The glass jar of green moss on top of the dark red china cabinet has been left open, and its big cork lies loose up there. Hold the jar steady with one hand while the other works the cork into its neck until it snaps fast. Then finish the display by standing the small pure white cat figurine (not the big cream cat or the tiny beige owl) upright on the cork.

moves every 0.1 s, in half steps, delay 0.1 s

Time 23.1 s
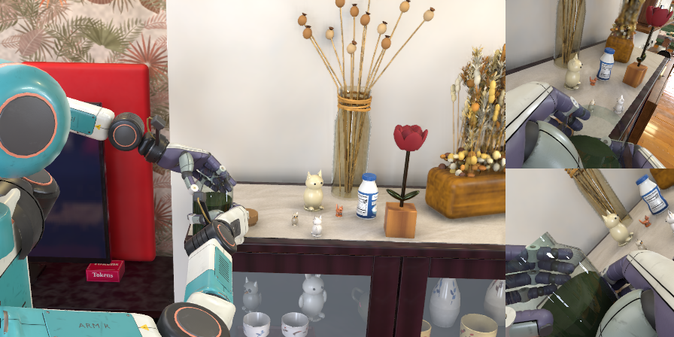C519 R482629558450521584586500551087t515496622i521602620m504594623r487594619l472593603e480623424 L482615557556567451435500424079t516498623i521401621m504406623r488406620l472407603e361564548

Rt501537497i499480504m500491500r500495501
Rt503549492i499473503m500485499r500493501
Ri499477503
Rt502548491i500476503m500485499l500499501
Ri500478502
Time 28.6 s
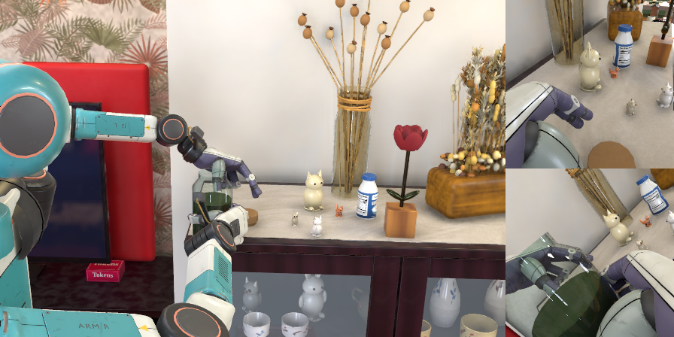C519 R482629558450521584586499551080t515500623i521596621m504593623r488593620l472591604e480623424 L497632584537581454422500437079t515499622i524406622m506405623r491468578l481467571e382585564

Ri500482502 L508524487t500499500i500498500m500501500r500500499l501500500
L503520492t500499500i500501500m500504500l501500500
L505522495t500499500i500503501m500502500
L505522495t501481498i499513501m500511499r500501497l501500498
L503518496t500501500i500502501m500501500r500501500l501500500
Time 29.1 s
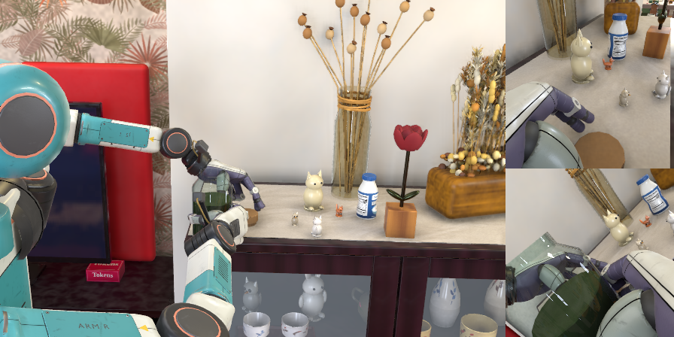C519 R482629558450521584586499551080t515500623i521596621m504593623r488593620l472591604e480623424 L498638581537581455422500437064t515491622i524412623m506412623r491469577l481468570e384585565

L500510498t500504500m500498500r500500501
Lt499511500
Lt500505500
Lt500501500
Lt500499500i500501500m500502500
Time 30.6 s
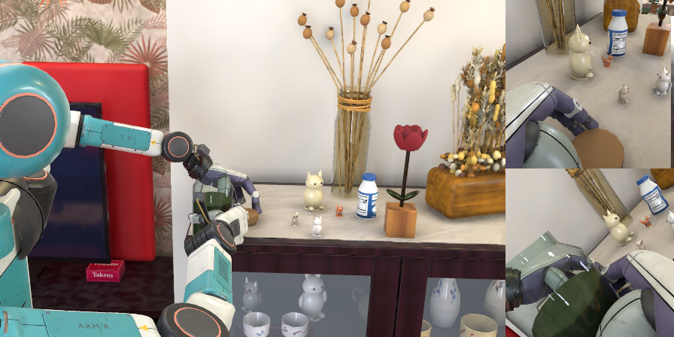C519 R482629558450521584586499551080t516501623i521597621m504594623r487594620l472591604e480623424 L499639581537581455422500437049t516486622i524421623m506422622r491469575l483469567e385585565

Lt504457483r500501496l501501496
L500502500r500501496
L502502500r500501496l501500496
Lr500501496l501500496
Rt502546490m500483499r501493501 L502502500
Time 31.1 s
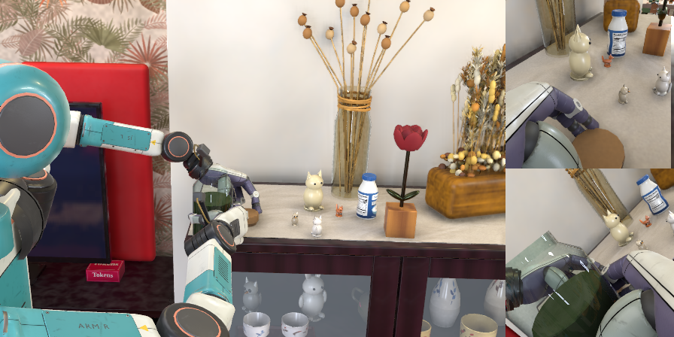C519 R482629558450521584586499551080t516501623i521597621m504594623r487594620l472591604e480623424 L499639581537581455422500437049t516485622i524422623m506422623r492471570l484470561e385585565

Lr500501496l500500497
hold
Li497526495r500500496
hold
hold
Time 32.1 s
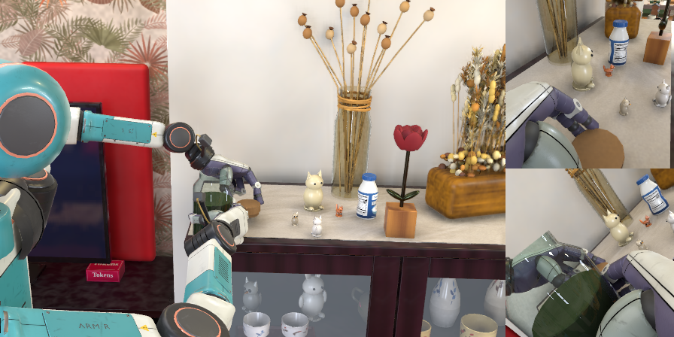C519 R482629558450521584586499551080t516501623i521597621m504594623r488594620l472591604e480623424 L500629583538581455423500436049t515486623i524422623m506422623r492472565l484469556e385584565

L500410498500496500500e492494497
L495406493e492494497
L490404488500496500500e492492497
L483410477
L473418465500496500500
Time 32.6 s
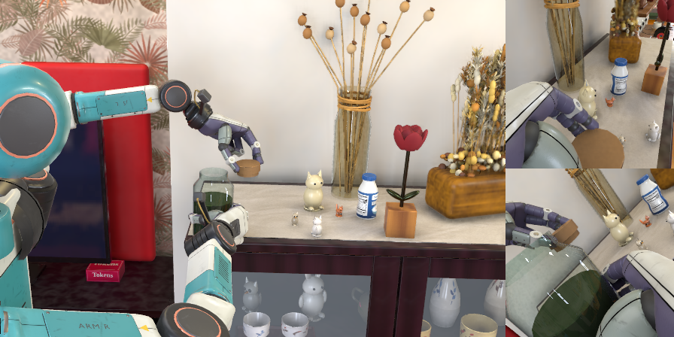C519 R482629558450521584586499551080t516501623i521597621m504594623r488594620l472591604e480623424 L498604580539581457426500433049t515486623i524422623m506422623r492472565l483469556e383582564

L460436449500494500500
L448456435
L445476428498496500500
Rt501546490 L446496431
L458512443
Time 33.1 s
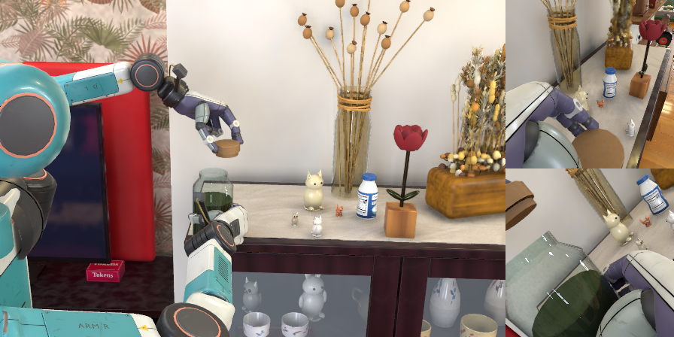C519 R482629558450521584586499552080t516501623i521597621m504594623r488594620l472591604e480623424 L485593564541581458429500430049t515486623i524422623m506422623r492472565l483469556e368576556

L470522459500500500500
L483526479
L493522493e492508497
hold
hold
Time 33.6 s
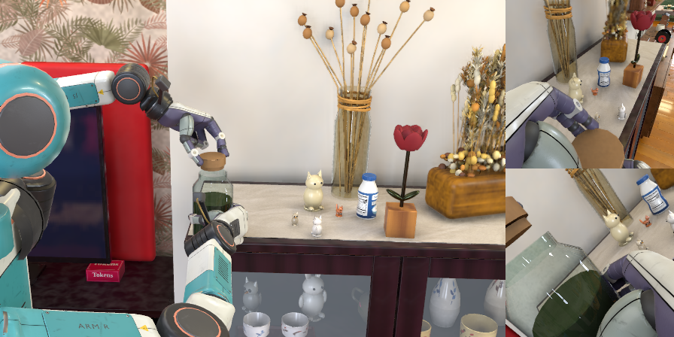C519 R482629558450521584586499551080t515501623i521597621m504594623r488594620l472591604e480623424 L481597558541581458429500430049t515486623i524422623m506422623r492472565l483469556e362577553

hold
L500502498
L500504498
L502508500
L502512500
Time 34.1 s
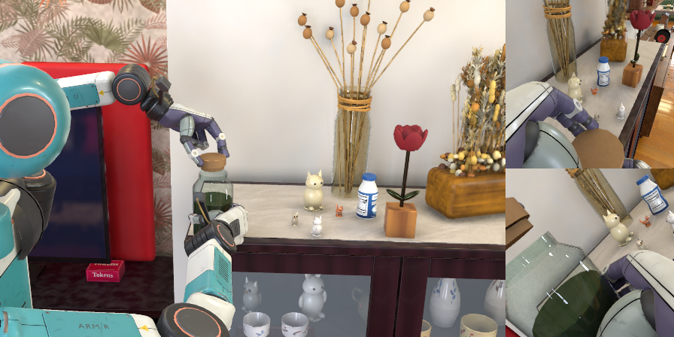C519 R482629558450521584586499551080t515501623i521597621m504594623r488594620l472591604e480623424 L481598558541581458429500430049t515486623i524422623m506422623r492472565l483469556e362577553

L502512500
L500512500500498500500
L500514500
L500514500
L500512500
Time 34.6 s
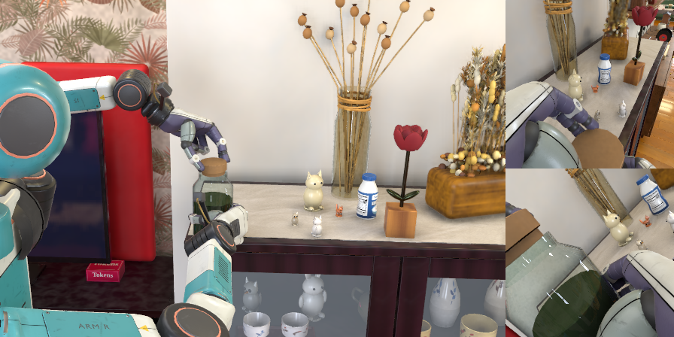C519 R482629558450521584586499551080t515501623i521597621m504594623r488594620l472591604e480623424 L481601558542581459429500429049t515486623i524422623m506422623r492472565l483469556e362577553

L500510500
hold
hold
L500512500
L502520500
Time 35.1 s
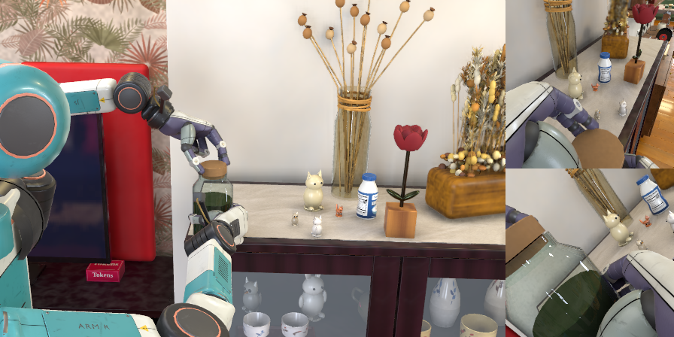C519 R482629558450521584586499551080t514501623i521597621m504594623r488594620l472591604e480623424 L481602558542581459429500429049t516486623i524422623m506422622r492472565l483469556e362577553

Rt503546491i500483503r500492501 L502528502m500524493
L506538503
L507544505t502456483m499525492
L508546503
L508546503
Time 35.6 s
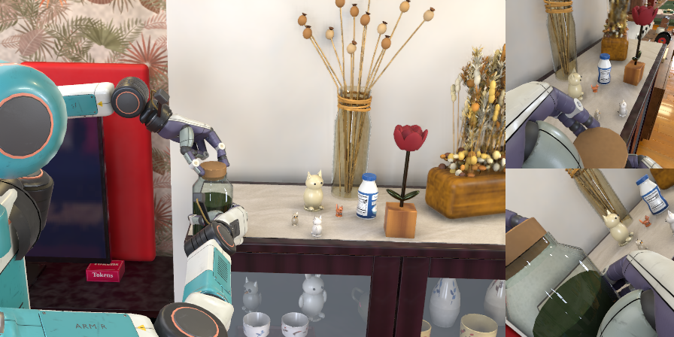C519 R481629558450521584586499552081t514501623i521599621m504595623r487595620l472591604e480623424 L481603559544580459429503429049t521487623i525423623m508424622r492472565l483469556e361578553

Rt505545491m500482499
hold
hold
L510536502
L508528501
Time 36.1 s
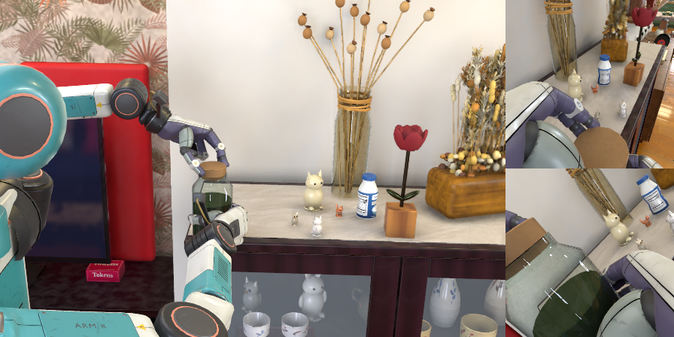C519 R481629558449521584586499552081t514501623i521599621m504594623r487595620l472591604e480623424 L481603559544580459429503430049t522487623i525423623m508424622r492472565l483469556e361578553

L508516499
L507506497
L505502497
L501498496
hold
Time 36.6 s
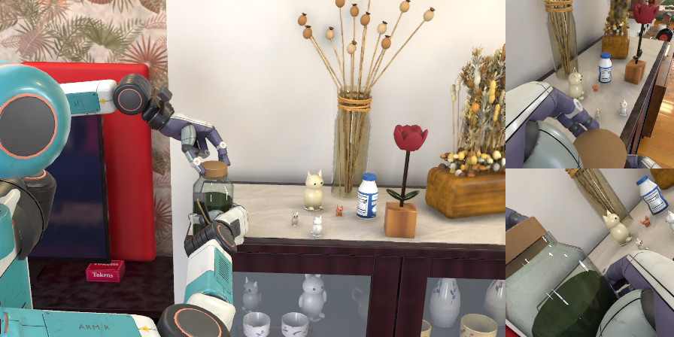C519 R482629558450521584586499551081t516500623i521598621m504594623r488594620l472591604e480624424 L481602559542581459430500429049t518486623i524422623m506423623r492472565l483469556e362577553

Lt503456483
L499500496
hold
Lt503465489i498519497m499519494
Lt501488498i499507499m500507498r500500499l500500501
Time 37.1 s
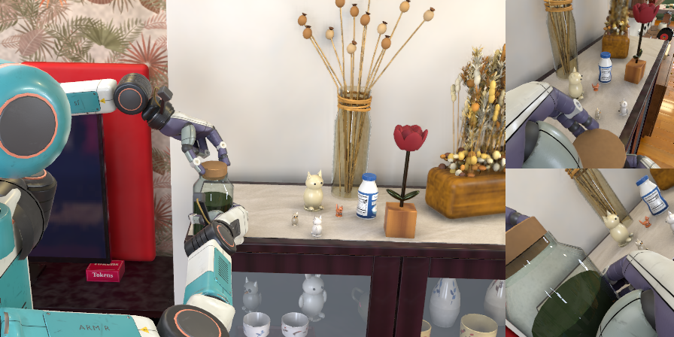C519 R482629558450521584586499551081t515500623i521598621m504594623r488594620l472591604e480624424 L481602559542581459430500429049t517486623i524422623m506423623r492472565l483469556e362577553

Lt500501500i500499500m500499500r500500499l499500500
Lr499500500l501500500
Lt500501500r499500500l501500500
Li500499500m501500500r500500501l501500500
Lt500502500i500498500m500498500r501500500
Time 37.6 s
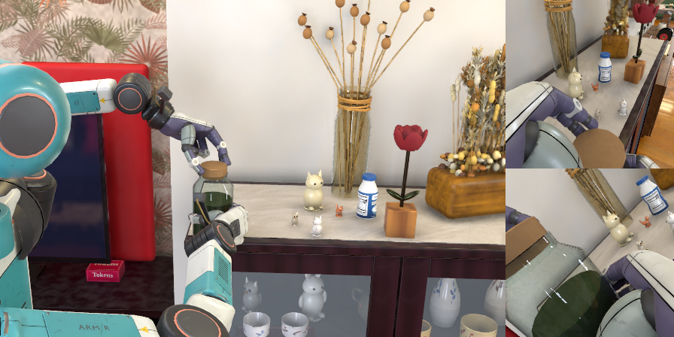C519 R482629558450521584586499551081t515500623i521598621m504594623r488594620l472591604e480624424 L481602558542581459430500429054t517489623i524420623m506421623r492472565l483469556e362577553

Lt500505499i500494500m500493500r500500503l500500502
Lt499506499i500491500m500489500r500499506l499500508
Lt498505499i500491499m500487499l500501509
Li500496500m500494500r500500505l499499509
Lt499500500m500499500r500499503l500500503
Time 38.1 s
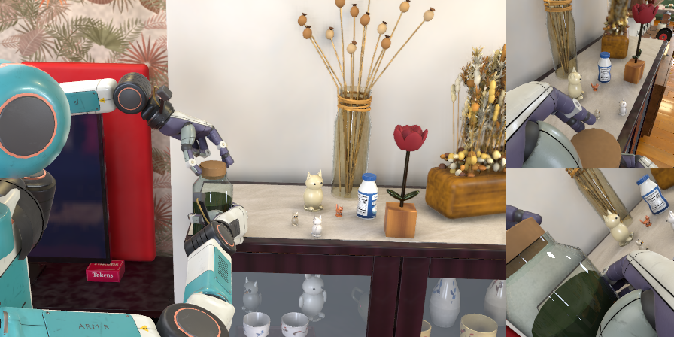C519 R482629558450521584586499551081t516500623i522598621m504594623r487594620l472591604e480624424 L481602558542581459429500429072t516495622i524409623m506407622r492471572l483469564e362577553

Li500501500m500503500r499499503l500499503
L495502505496500497500m500503500r499499503l500499502
L486504512495498493500
L475504520490494488500r500499502l500499502
L468504525486494486500r500499502l500499502
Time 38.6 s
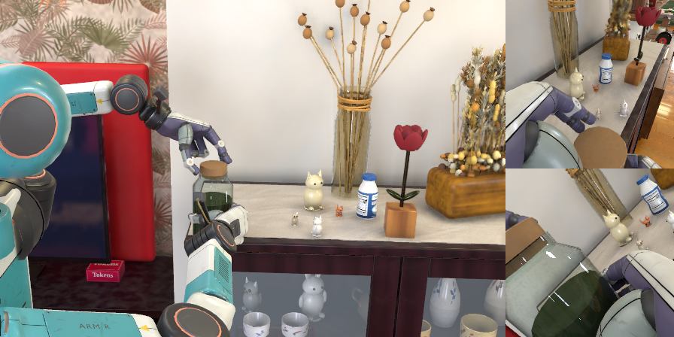C519 R482629558450521584586499551081t516500623i522598621m504594623r487594620l472591604e480623424 L479602561546577456431500428069t515494622i524410623m506411623r491470576l482468567e358579551

L468504525486494486500l500499502
L472506524488494488500l500500502
L481504517491496491500
L488504510495498495500
Ll500500501
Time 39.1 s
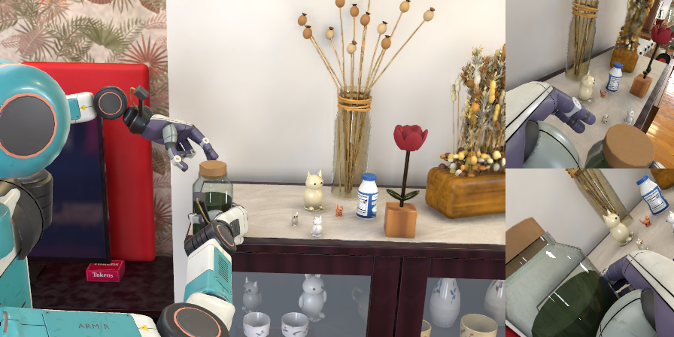C519 R482629558450521584586499551081t516500623i522598621m504594623r487594620l472591604e480623424 L472602566556567451434500425069t515494622i524410623m506411623r491469578l482468570e352586547

L498502500
hold
hold
Rt502546491i499482503
Lt499505501i499493499m500497500r500499501
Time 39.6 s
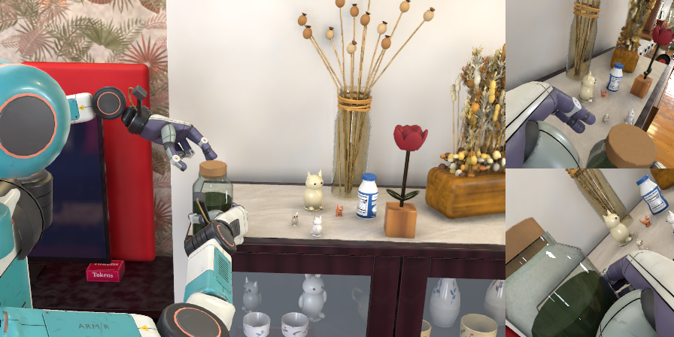C519 R482629558450521584586499551081t516500623i522598621m504594623r487594620l472591604e480623424 L472602566556567451434500425069t515494622i524410623m506411623r491469578l482468570e352586547

Lt499519500i499479493m500485497r498491515l499497508
Lt498532493i498470486m499475492r495459535l494480526
Lt500536484i498466478m498467485r495425532l487443530
Lt500526483i498478482m498472484r498409506l488419507
Lt499513489i499488488l489430486
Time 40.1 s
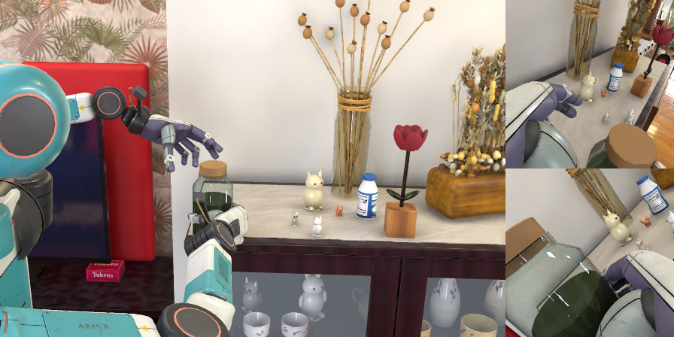C519 R482629558450521584586499551081t516500623i521598621m504594623r487594620l472591604e480623424 L472602566556567451434500425093t514533611i522373603m505377610r486401615l470419603e352586547

Lt501504494m499491493l495459476
Lt501501498r501490492l500485484
L500504500t501499500i500502502m500501502r500502502l505503503
L505510497t500496503i500506506m500506506r500507507l506509510
L511518492t500492505i500509508m500509508r500511510
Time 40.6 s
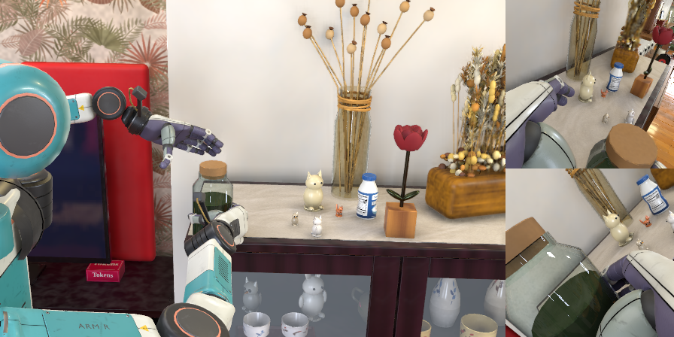C519 R482629558450521584586499551081t516500623i521598621m504594623r487594620l472591604e480623424 L472603566556567451434500425093t515536606i521372601m504371606r487372603l470383586e352586547

Rt501546491 L519528485t500491508i500511509m500511509r500512509l501508508
L521534481t500488509i500511509m500511509r500512508l500508507
L521534483500498498500t500489507i500511508m500511508r500512508l500504504
L518528487t500489505i500511507m500511507r500510507l500504503
L516524488500500500500t500492504i500506504m500506504r500504503l500504502
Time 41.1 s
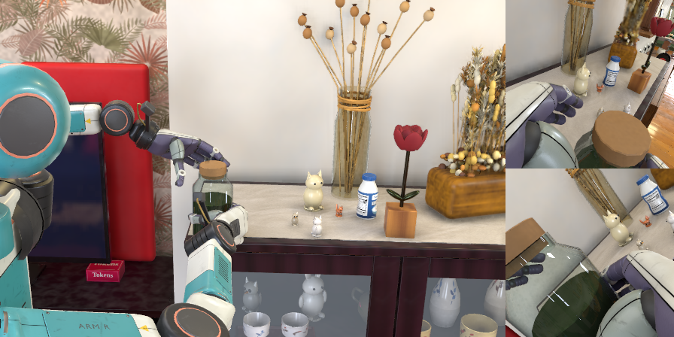C519 R482629558450521584586499551081t515500623i521598621m504594623r487594620l472591604e480623424 L478611562556567451435500424093t515520617i521388614m504387619r488389617l471393595e354584549

L514520488t500494502i500505503m500505503r500503502
L512518486t500496501i500504502e511502508
L512518488t500497501m500503501e511502508
L511514492t500487502i500511504m500507502r500501500e507492505
L509512491t500501500i500500501m500501501e507494505
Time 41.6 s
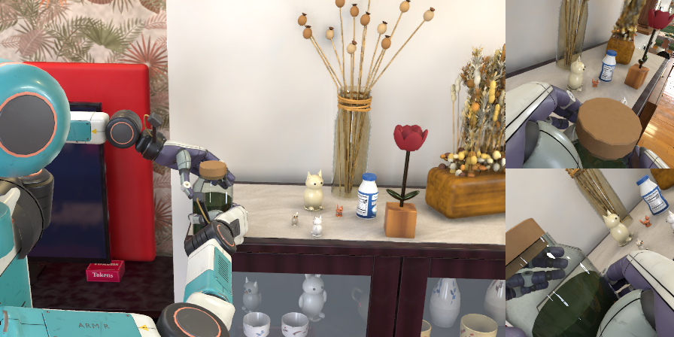C519 R482629558450521584586499551081t515500623i521598621m504594623r487594620l472591604e480623424 L481615559556567451434500425093t515511621i521396618m504394622r488392619l471397597e357583551

L505508495t500498500i500499500m500501500e506498503
Lt500505499m500497499
Lt500502500i500498499
hold
hold
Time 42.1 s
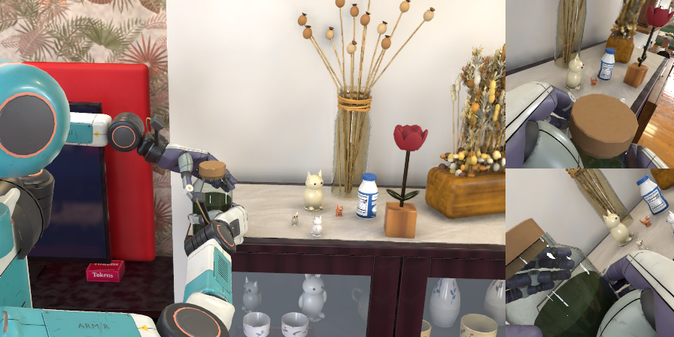C519 R482629558450521584586499551081t515500623i521598621m504594623r487594620l472591604e480623424 L482616558556567451434500425093t515512621i521395618m504393622r488392618l471397597e357583551

hold
hold
L502504500
hold
hold
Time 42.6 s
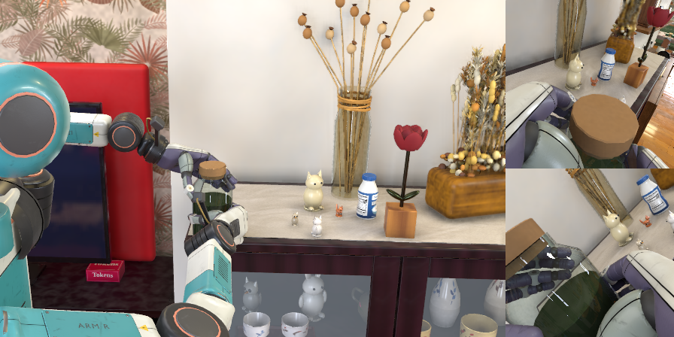C519 R482629558450521584586499551081t515500623i521598621m504594623r487594620l472591604e480623424 L482616558556567451434500425093t515512621i521394618m504393622r488392618l471397597e358583551

hold
Lt500499501i500502501m500501501r500502501l500500501
Lt500495501i500505502m500505501r500506501l500503502
Lt500492501i500507503m500508501r500509501l501505504
Lt500489500i500509503m500510500r500511500l501507504
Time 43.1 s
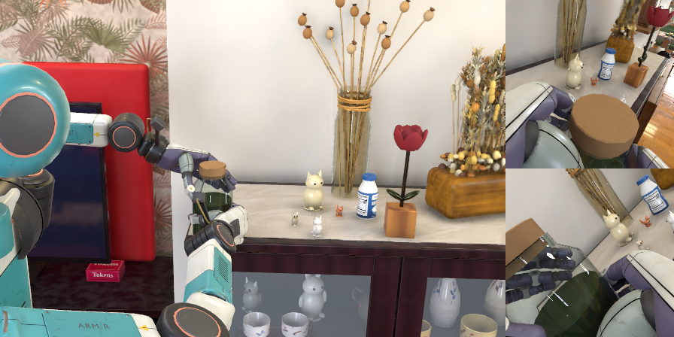C519 R482629558450521584586499551081t515500623i521598621m504594623r487594620l472591604e480623424 L482616558556567451434500425093t515508622i521399620m504397623r488398620l472399599e358583551

Lt500491500i500508502m500511500r500511500
Lt500501500i500504501m500505500r500504500l500505503
Lt500484501i500507501
Rt503546491 Lt501465499i499515503m500505501
Lt503450493i499522503m500510501
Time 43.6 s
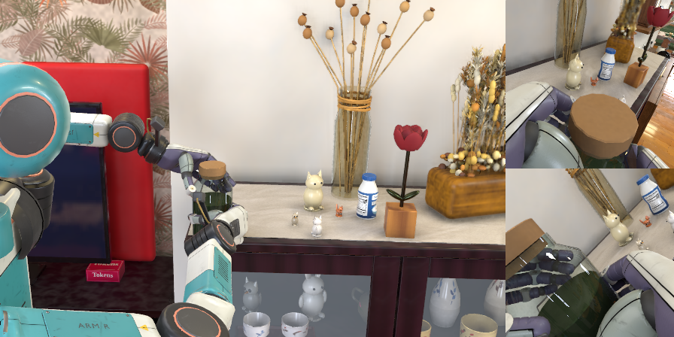C519 R482629558450521584586499551081t515500623i521598621m504594623r487594620l472591604e480623424 L482616558556567451434500425082t515502622i521404621m504406623r488406620l472406602e358583551

Li499522502m500510500
Lt502452491i499527502m500512499r500503500l500502501
hold
hold
Rt502536496i500487503m500487500r500495501
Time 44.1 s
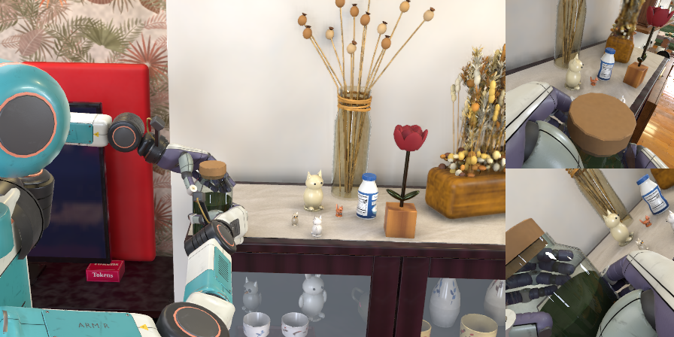C519 R482629558450521584586499552081t515500623i521598621m504594623r487594620l472591604e480623424 L482616558556567451434500425079t516500623i522404621m504407623r488407620l472408603e358583551

Rt500512500i500496501m500496500r500498500 Lr500506500
Rt500499500i500501500m500501500r500501500
Rl500501500
Ri500501500m500501500r500501500 Lt500458493i499520502m500509500r500503500
Rt500501500m500501500r500501500l500502499 Lt499462495i499517502m500508500r500502500
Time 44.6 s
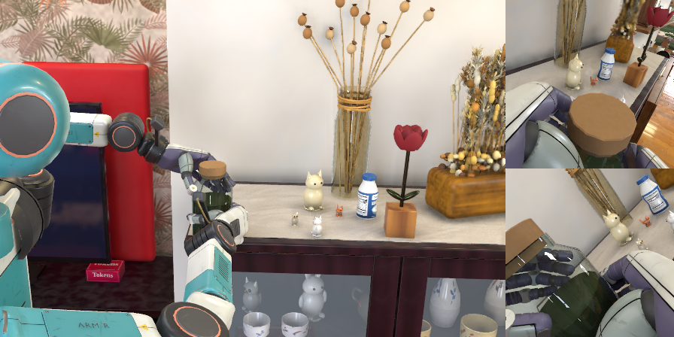C519 R482629558450521584586499551086t515497623i521600620m504595623r487595620l472591603e480623424 L482616558556567451434500425079t516500623i521405621m504407623r487409619l472408603e357583551

Rt500499500i500502499m500503500r500503500l500503499 Lt499466496i499515502m500507500
Rt500494499i500506498m500508500r500507500l500507497 Lt499462495i499519502m500508500
Rt500489499i500510495m500510499r500512498l500508496 Lt500454491i499524502m501511499r501504501
Rt500490498i500511494m500512497r500514495l501507496 Lt501453491i499525502m501512499
Rt500493497i500508495m500509496l500508495 Lr501506501
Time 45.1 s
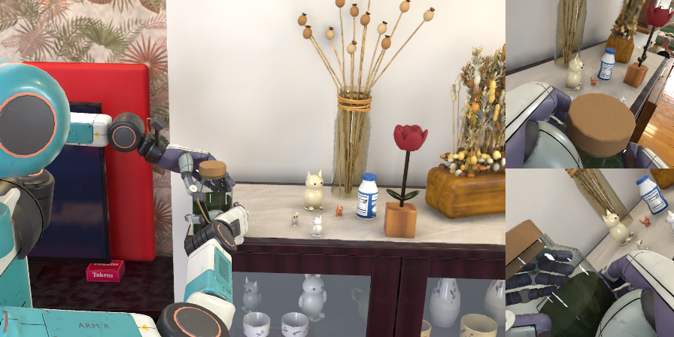C519 R482629558450521584586500551093t515488622i521610616m504606623r487607619l472600599e480623424 L482616558556567451434500425080t515500623i521404621m504407623r488408620l472408603e357583551

Rt500498498i500502498m500505498 Lt501453491
Ri500499500m500500499r500501500
Ri500497501m500499501r500499501
Ri500497501r500498502
Ri500497501 L500494500
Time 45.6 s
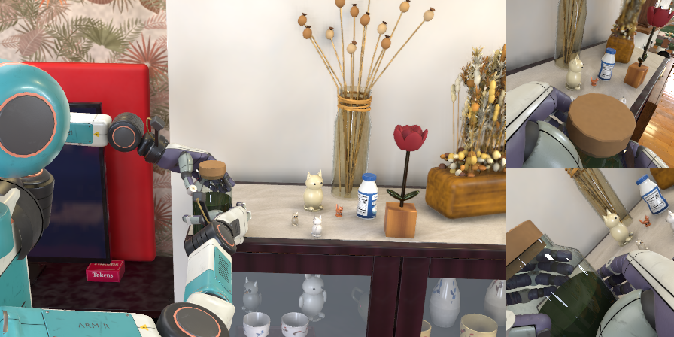C519 R482629558450521584586500551093t515486620i521610615m504609621r487611617l472605596e480623424 L482616558556567451434500425079t515500623i522404621m505407623r488408620l472408603e357583551

Ri500497502 L500486498
L500482498
Ri500499501 L498482498t505453491r500506500
L498486500
hold
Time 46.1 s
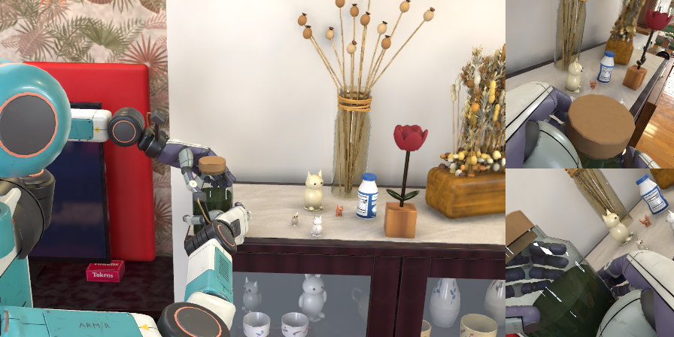C519 R482629558450521584586500551093t515486620i521608617m504609621r487610618l472605596e480623424 L482612558556567451434500425079t513500623i521404621m504407623r487407619l472408603e357582551

Lt506453491m500513500r501507501
hold
L498498498
hold
L498498498t505453491r500505500
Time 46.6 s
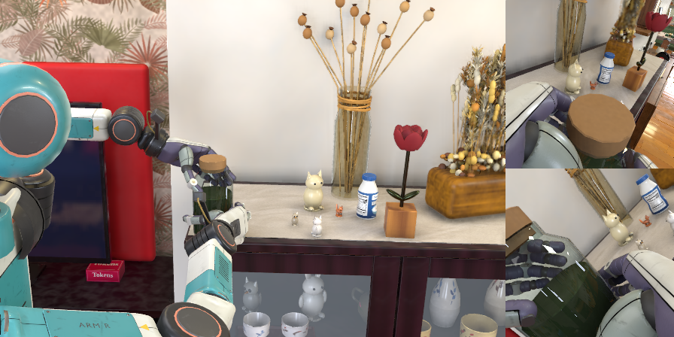C519 R482629558450521584586500551093t515486620i521608617m504609621r487610618l472605596e480623424 L482612558556567451434500425079t514500623i521404621m504407623r487408620l472408603e357582551

L496498497
hold
hold
L498498498i499525502m500512499r501506500
hold
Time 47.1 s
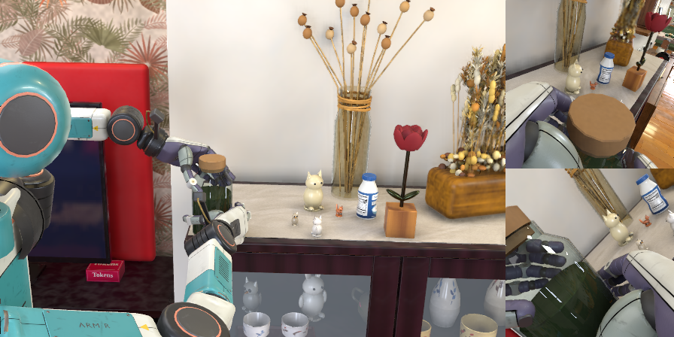C519 R482629558450521584586500551093t515486620i521608617m504609621r487610618l472605596e480623424 L482612558556567451434500425079t515500623i521404621m504407623r487408619l472408603e357582551

R503500492 L497498506500498500500
R507498483 L492498515
R515494470 L489496531500496500500
R526490453500502500500 L491496545500492500500
R533488443502504500500 L501498559500490500500
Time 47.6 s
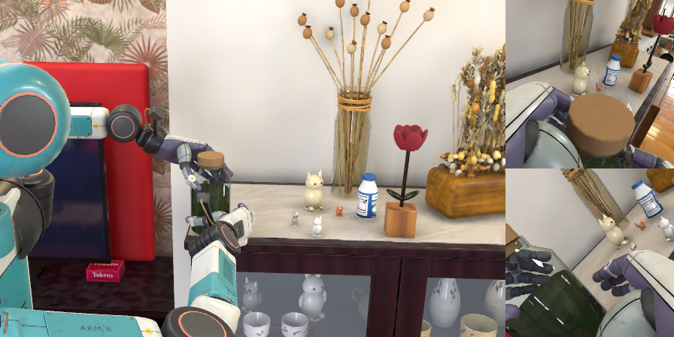C519 R485628552450521584586500551093t515486620i521608617m504609621r487610618l472605596e484623418 L480612565558567453437500422079t515500623i521404621m504407623r487408619l472408603e357583550

R534488439 L511500571502490500500
R534488439500502500500 L518500578502490500500
R534486439500502500500 L520500580500488500500
R534486439500502500500 L520500580500488500500e539508524
R534486439500502500500 L518498578500488500500e541514525
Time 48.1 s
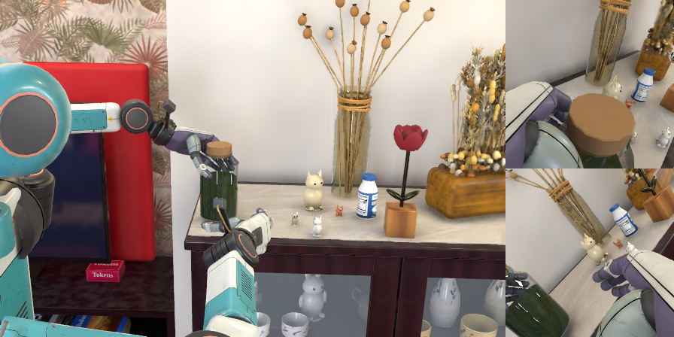C519 R495624536453521586588499548093t515486620i521608617m504609621r487610618l472605596e490620401 L485612586562567459445500416080t515500623i521404621m504407623r487408619l472408603e365585556

R534486439500502500500 L518498578502488500500e541508523
R534486439500502500500 L520498578502488500500t503453490
R531488442500502500500 L520500578500488500500
R529488448 L520498578500488500500
R523492457500502500500 L517500574502490500500
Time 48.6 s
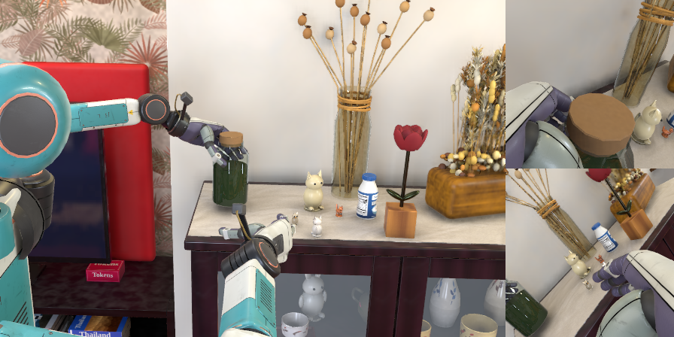C519 R505620520455521587589500546093t515486620i521608617m504609621r487610618l472605596e494614386 L491612608566567465454499411079t515499623i521403621m504407623r487408619l472408603e377587562

R513496472 L516502567502490498500t502454490r501506501
R506498485 L512506553500492498500
L507510532500494500500r501507501
L502514514
L497512504
